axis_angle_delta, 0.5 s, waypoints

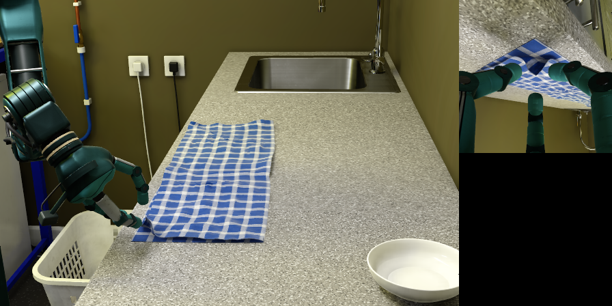R 57 -455 965, 64 -2 -77, 35 90 27, 34, tips 0 -26 152, 22 13 153, -22 13 152. Camera -425 -1362 1432, 57 75 -34, 79 -62 -3

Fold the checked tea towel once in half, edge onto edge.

position: -0.4 0.0 1.2; rotation: 0.16 0.97 -0.17 6.1; gripper: 3.5; thumb: 0.0 0.0 0.0; index: 0.1 0.0 0.0; middle: 0.0 0.0 0.0
